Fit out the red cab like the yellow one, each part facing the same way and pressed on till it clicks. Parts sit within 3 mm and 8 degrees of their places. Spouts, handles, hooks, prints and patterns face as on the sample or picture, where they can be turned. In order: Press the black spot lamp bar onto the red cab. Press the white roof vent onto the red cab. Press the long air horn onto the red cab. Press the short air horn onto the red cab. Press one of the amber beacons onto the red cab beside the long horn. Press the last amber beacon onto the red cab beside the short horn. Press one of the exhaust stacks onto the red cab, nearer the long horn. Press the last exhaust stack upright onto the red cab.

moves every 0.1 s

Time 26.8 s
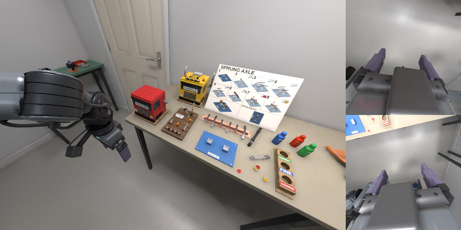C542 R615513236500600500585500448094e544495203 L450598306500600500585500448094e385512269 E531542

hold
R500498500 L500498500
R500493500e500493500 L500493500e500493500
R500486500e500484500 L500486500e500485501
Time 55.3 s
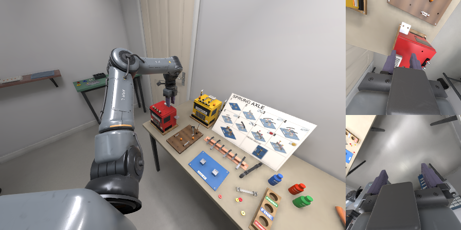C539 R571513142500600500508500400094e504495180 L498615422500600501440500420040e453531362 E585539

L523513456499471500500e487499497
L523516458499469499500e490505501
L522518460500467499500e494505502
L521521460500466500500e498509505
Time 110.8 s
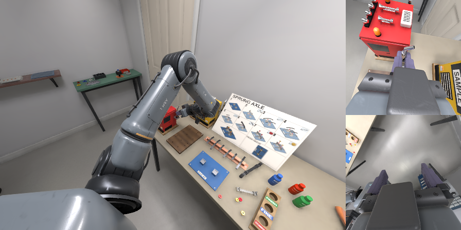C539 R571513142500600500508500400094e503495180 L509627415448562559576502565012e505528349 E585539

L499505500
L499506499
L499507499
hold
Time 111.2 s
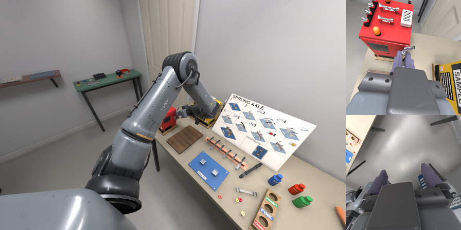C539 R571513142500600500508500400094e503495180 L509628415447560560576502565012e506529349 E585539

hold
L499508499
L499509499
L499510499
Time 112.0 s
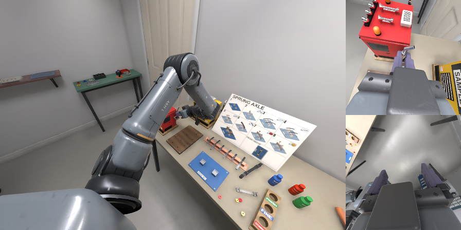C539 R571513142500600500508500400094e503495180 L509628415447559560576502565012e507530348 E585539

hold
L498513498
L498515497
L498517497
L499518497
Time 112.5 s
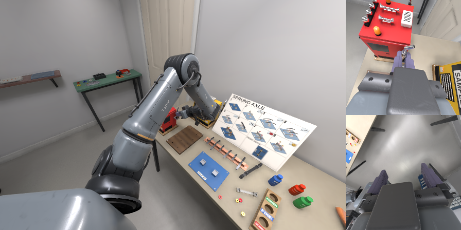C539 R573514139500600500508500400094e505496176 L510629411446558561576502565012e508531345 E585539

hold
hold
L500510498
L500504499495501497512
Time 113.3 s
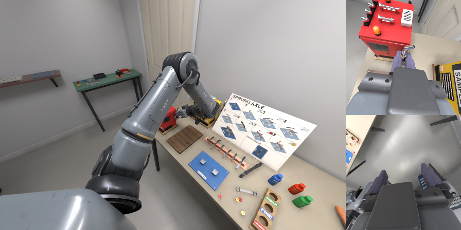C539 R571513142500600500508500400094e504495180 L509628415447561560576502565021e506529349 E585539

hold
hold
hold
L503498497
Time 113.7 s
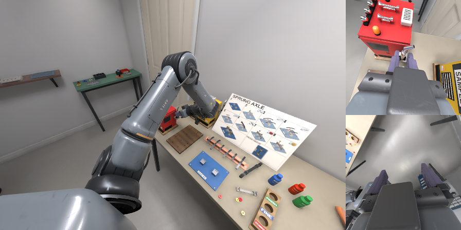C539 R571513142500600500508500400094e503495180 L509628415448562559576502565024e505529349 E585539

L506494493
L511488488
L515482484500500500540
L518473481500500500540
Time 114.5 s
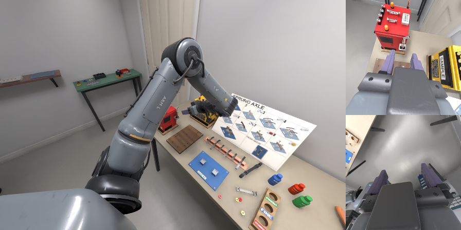C539 R571513142500600500508500400094e503495180 L522611400448562559576502565052e506520341 E585539

L510491489e501500499
L506495494e501500500
hold
L500500500
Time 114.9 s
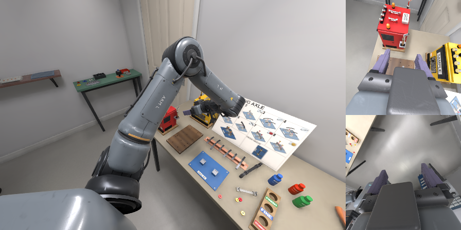C539 R571513142500600500508500400094e503495180 L525608397448562559576502565069e507520340 E585539

hold
hold
hold
hold
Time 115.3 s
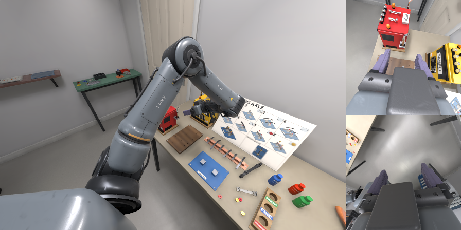C539 R571513142500600500508500400094e503495180 L525608397448562559576502565069e507520340 E585539

hold
hold
hold
hold
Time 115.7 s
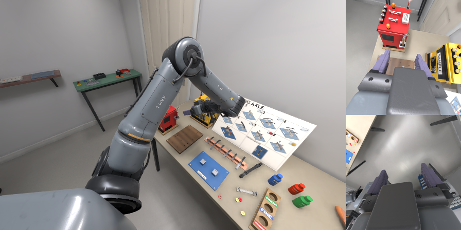C539 R571513142500600500508500400094e503495180 L525608397448562559576502565069e507520340 E585539

done
